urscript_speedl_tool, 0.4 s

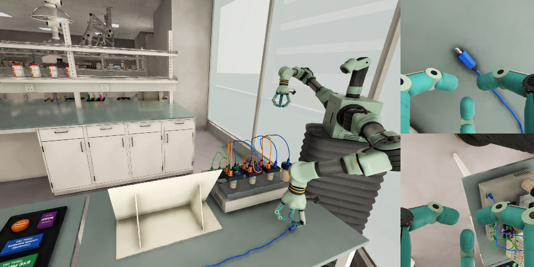R 571 258 1358, -9 97 -24, -35 -25 -90, 22, tips 0 -19 132, 17 10 133, -16 10 132. L 403 612 665, 0 100 0, 40 0 -92, 26, tips 0 21 133, 18 -11 132, -18 -10 132. Base. Camera 658, 1 33 94, 100 -4 0

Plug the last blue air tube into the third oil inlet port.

speedl(in_tool([-0.002, 0.001, 0.001, 0.00, 0.00, 0.00]), a=5) # right
rq_move(215) # right
set_thumb([0.000, 0.000, 0.000]) # right
set_index([0.000, 0.000, 0.000]) # right
set_middle([0.000, 0.000, 0.000]) # right
speedl(in_tool([-0.213, -0.007, -0.043, 0.00, -0.01, -0.08]), a=5) # left
rq_move(208) # left
set_thumb([0.000, 0.000, 0.000]) # left
set_index([0.000, 0.000, 0.000]) # left
set_middle([0.000, 0.000, 0.000]) # left
set_base([0.000, 0.000, 0.000])
